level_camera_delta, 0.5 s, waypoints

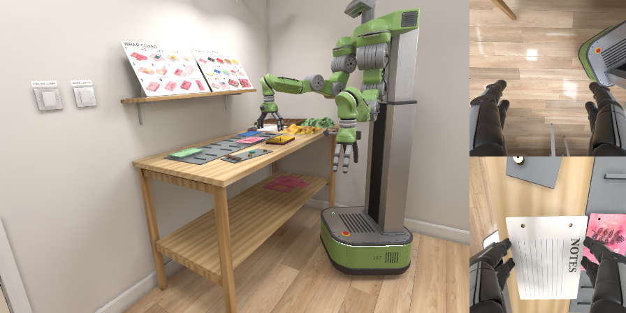R 187 225 1438, 0 100 -1, -81 1 58, 110, tips 18 -64 147, 18 62 147, -18 62 147, -18 -64 147. L 421 317 967, 0 100 0, 63 0 78, 126, tips 18 74 147, 18 -74 147, -18 -74 147, -18 74 147. Base. Camera 324, -2 25 97, 100 7 0

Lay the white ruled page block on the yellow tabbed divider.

R500500500500500500485t500512502i500481502m500481502r500522502 L500500500500500500500 B481446500
